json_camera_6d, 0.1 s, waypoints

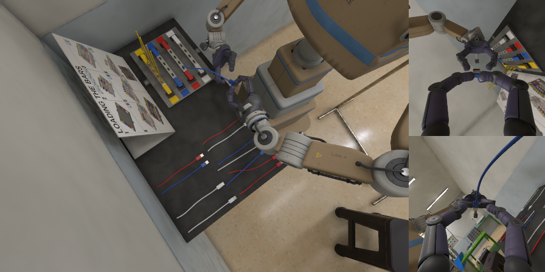R 75 -206 733, 11 76 -64, -46 61 65, 36, tips 0 -27 146, 0 26 147. L 95 -172 711, -34 -79 51, -46 61 64, 8, tips 0 13 130, 0 -12 131. Base. Camera 860, 0 -25 -97
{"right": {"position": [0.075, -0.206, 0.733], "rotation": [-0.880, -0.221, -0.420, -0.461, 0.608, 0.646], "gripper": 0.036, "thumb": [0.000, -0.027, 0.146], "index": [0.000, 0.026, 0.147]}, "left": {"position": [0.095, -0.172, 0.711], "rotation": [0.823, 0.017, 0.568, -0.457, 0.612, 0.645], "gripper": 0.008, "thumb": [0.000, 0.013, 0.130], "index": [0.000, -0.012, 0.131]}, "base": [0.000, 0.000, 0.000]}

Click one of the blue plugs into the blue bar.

{"right": {"position": [0.078, -0.197, 0.725], "rotation": [-0.879, -0.220, -0.423, -0.463, 0.606, 0.647], "gripper": 0.036, "thumb": [0.000, -0.027, 0.146], "index": [0.000, 0.027, 0.146]}, "left": {"position": [0.093, -0.176, 0.714], "rotation": [0.822, 0.016, 0.569, -0.458, 0.613, 0.644], "gripper": 0.000, "thumb": [0.000, 0.006, 0.126], "index": [0.000, -0.003, 0.126]}, "base": [0.000, 0.000, -0.001]}
